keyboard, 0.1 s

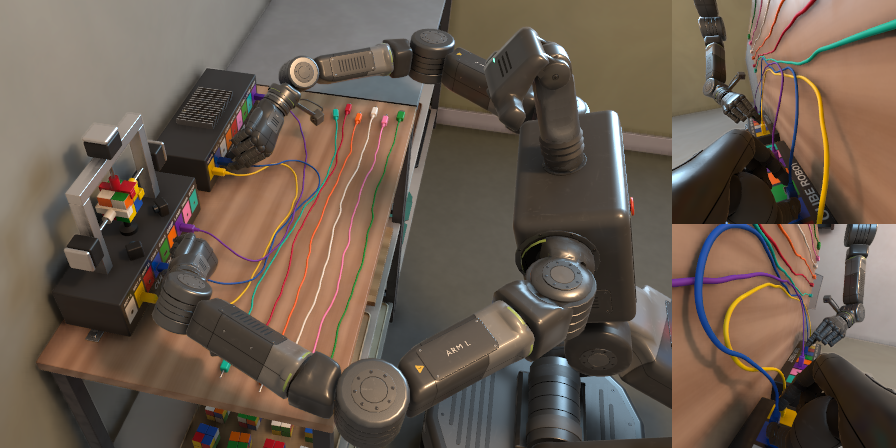R -211 883 1081, -82 56 -13, 16 1 -99, 7, tips 15 29 125, 16 59 126, 6 43 71, -10 41 63, -22 39 57. L -281 885 789, -67 56 49, -60 0 -80, 6, tips 15 -30 124, 15 -61 125, 7 -43 71, -10 -41 63, -21 -39 57. Base. Camera 930, 0 70 71, 100 0 0

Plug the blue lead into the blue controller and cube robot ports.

R> d1 q3 x7 thumb -1 -1 0 L> e3 x4
